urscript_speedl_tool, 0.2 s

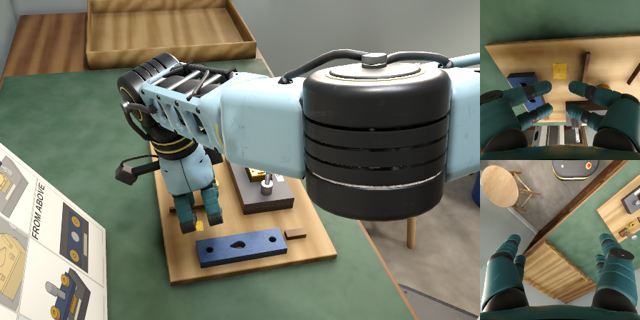R 139 219 935, 0 100 0, -47 0 -88, 112, tips 19 -66 131, 19 66 131, -19 66 131, -19 -66 131. L -28 496 487, 26 96 5, -17 0 99, 19, tips 19 18 109, 19 -18 109, -19 -18 109, -19 18 109. Camera 1334, 3 63 78, 100 -4 0

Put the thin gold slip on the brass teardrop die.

speedl(in_tool([0.000, 0.000, 0.000, 0.00, 0.00, 0.00]), a=5) # right
rq_move(0) # right
set_thumb([0.000, 0.000, 0.000]) # right
set_index([0.000, 0.000, 0.000]) # right
set_middle([0.000, 0.000, 0.000]) # right
set_ring([0.000, 0.000, 0.000]) # right
speedl(in_tool([0.005, -0.002, 0.010, 0.00, 0.00, 0.00]), a=5) # left
rq_move(211) # left
set_thumb([0.000, 0.000, 0.000]) # left
set_index([0.000, 0.000, 0.000]) # left
set_middle([0.000, 0.000, 0.000]) # left
set_ring([0.000, 0.000, 0.000]) # left
